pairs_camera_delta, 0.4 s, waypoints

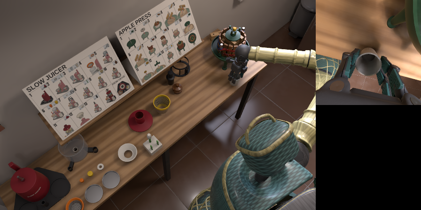R 480 -173 1800, 6 50 86, 76 -58 28, 56. Base. Camera 2323, -5 -50 -87

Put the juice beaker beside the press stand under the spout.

position x=+0 y=-6 z=-10 grip=-4
